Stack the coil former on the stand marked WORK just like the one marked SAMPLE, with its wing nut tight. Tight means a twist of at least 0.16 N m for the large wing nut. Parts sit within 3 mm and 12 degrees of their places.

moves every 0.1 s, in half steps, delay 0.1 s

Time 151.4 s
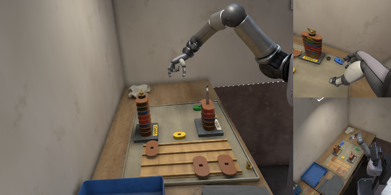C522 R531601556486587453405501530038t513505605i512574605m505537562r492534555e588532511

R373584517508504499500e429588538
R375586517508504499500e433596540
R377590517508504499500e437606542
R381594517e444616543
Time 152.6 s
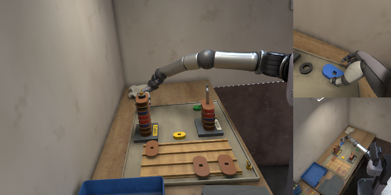C522 R484641563487591461406500533038t513505605i512574605m505537562r492534555e567577529

hold
hold
R502518498t500504500i500495500
R502538498
R502554498t500504500
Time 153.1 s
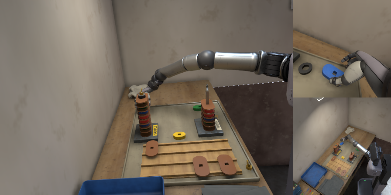C522 R484642563486591462406500533037t513505605i512573605m505537562r492534555e567578529

R502556500t500503500i500496500
R502540500t500501500i500500501
Ri500501500
hold
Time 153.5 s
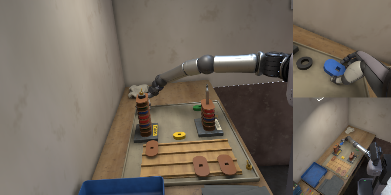C522 R484651563486591462406500533030t513509605i512568605m505537562r492534555e567584531

hold
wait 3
R504498498
hold
hold
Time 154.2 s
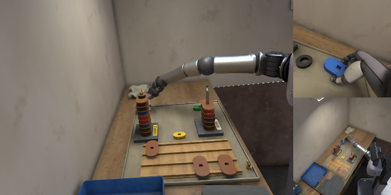C522 R484652563486591462406500533031t513509605i512569605m505537562r492534555e567585531

hold
Rt500504500i500496500
Rt500505500i500495500
Ri500495500
Rt500504500i500495500
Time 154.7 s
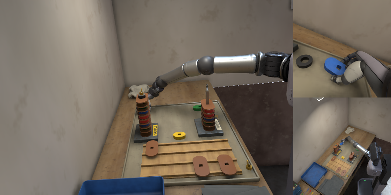C522 R484652563486591462406500533027t513512605i512566605m505537562r492534555e567584531

Rt500501500i500498500
Rt500506499i501494499m500500499r500500499
Rt500511498i501490498m500500497r500500497
Rt500512498i501489498
R504492498t501512498i501489498m500500497
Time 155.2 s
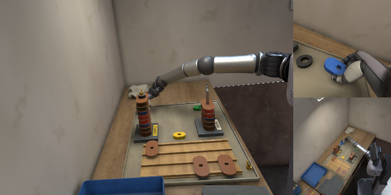C522 R484652563486591462406500533024t513514604i513564605m505537561r492534554e567584531

R508468497500498500500m500500497r500500498e497480488
R514438495500496500500r500500498
R525402492500488500500m500500497r500500498
R537378489500480500500
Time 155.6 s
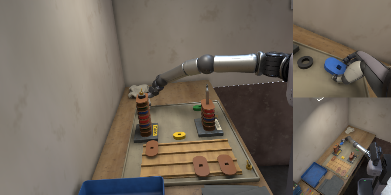C522 R485649563487591461405500533023t513514604i513564605m505537557r492534551e567581530

R549364488500470500500m500500498r500500498
R559360485500464500500m500500498
R565362484500460500500e527410492
R571366482500458498500m500501498r500501499e529418491
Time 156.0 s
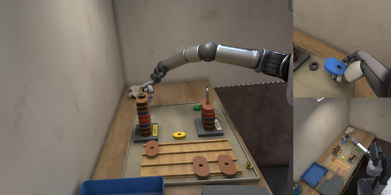C522 R491629561492591460402500520023t513514604i513564605m505537554r492534549e569565527

R576368479500456498500e533424491
R578370477500456498500e537426491
R582374477500460500500r500501499e541426488
R582378477500464500500e543430486
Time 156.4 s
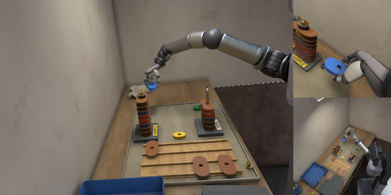C522 R502609558501591459400500497024t513514604i513564605m505538552r492535548e574552525

R574394477500474500500
R563416480500482500500
R541446486
hold
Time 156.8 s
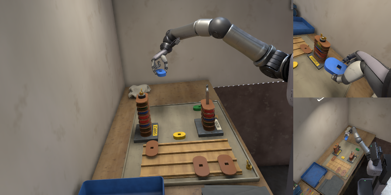C522 R514592554507591460402499481024t513514604i513564605m505538552r492536547e581541523

hold
hold
hold
B500503499
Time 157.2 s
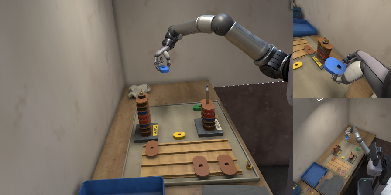C522 R517588554508591460402500479024t513514604i513564605m505538552r492536547e582539522

B501510496
B502521491
B503532485
B504543481
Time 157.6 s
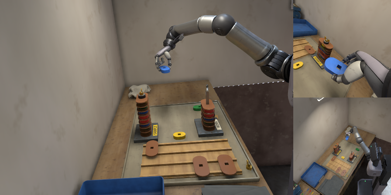C522 R519589553508591460402500480024t513514604i513564605m505538552r492536547e584539519

B506552477
B507559474
R502498498 B508563471
B508566470
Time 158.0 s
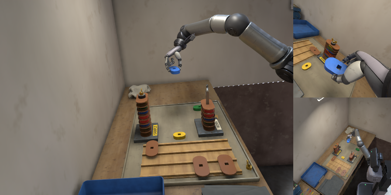C522 R531588542505591460401500487024t513514604i513564605m505538552r492536547e594539504

B508568469
B508568469
B507565470
B507560473
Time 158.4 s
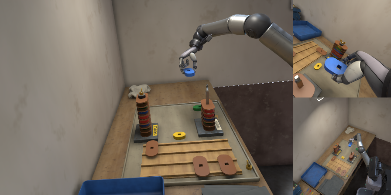C522 R547588527501591459400500496024t513514604i513564605m505538552r492536547e606539484

B506554476
B505546479
B504537483
B503527488
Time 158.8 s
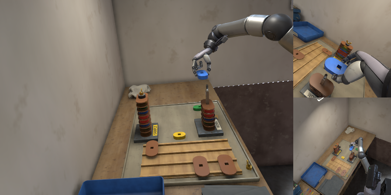C522 R558588513498591459400500503024t513514604i513564605m505538552r492536547e614539467

B502516493
hold
hold
hold
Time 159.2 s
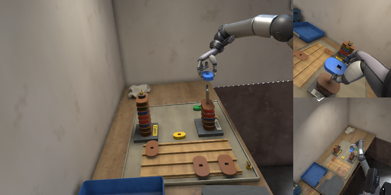C522 R561588508497591460400500506024t513514604i513564605m505538552r492536547e616539461

hold
hold
hold
hold
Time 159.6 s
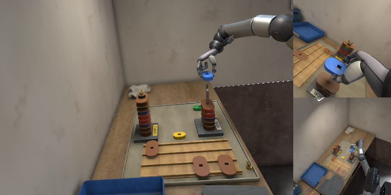C522 R561588509497591459400500505024t513514604i513564605m505538552r492536547e616539461

hold
R502514498502502500500
R502528498502504500500
R502536498
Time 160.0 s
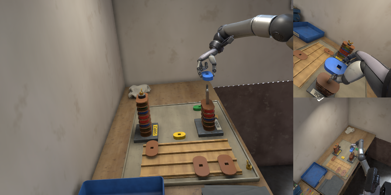C522 R561589509497591459400500506024t513514604i513564605m505538552r492536547e616539461

R500536500
R500534500502502500500
R500534498
R502536498
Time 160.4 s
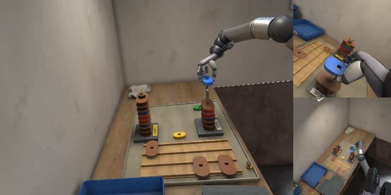C522 R561595509497592460400500507024t513514604i513564605m505538552r492536547e615540461

R502536498
R502538498e488516505
R502542498
R502552498
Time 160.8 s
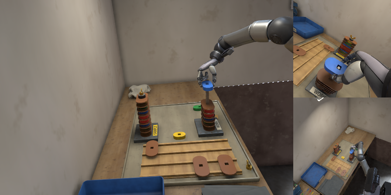C522 R561600509497592461400500508024t513514604i513564605m505538552r492536547e614542461

R500562498
R502574498
R502576498
R502566498e485530515
